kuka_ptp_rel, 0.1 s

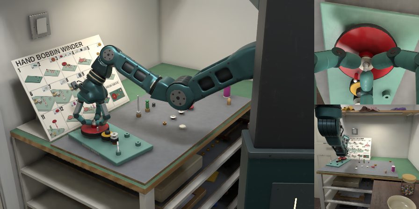R joints -68 49 68 28 -87 140, 249 558 57, 0 1 -100, 41 -91 -1, 17, tips 0 -17 136, 14 8 135, -14 8 135. Torso joints 613. Base. Camera -954 266 664, 91 6 -40, 6 -100 -2

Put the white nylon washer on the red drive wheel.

GRIP(1.9)
SET_thumb({thumb_x 0.0, thumb_y -3.3, thumb_z 1.7})
SET_index({index_x 3.9, index_y 2.4, index_z 3.2})
SET_middle({middle_x -4.4, middle_y 2.5, middle_z 2.7})
